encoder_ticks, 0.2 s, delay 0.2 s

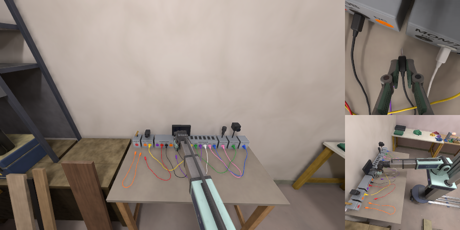R joints -10 85 123 120 5 -67 -14, 810 147 894, 30 12 -95, 38 -92 0, 13. Torso joints 677. Base. Camera 45 172 1691, 86 2 -50, 2 -100 0
1937,3019,123,120,2099,1288,1891,13,677,0,0,2048

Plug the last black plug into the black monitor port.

1929,3019,124,122,2026,1293,2118,0,677,0,0,2048
